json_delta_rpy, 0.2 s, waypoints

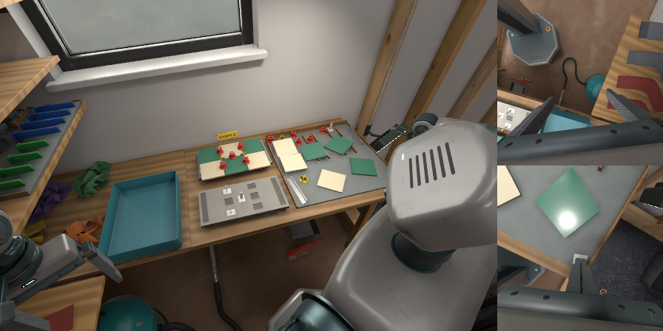R 211 -616 42, 0 0 -100, -13 -99 0, 1. L 435 478 315, 0 0 -100, 0 100 0, 128. Base. Camera 88 289 817, 56 -43 -70, -65 -75 -6

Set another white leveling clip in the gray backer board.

{"right": {"position": {"x": 1.2, "y": 1.0, "z": 50.1}, "grip": 0.00}, "left": {"position": {"x": 0.1, "y": -0.2, "z": 0.2}, "rotation": {"roll": -0.1, "pitch": 0.0, "yaw": 0.0}}}
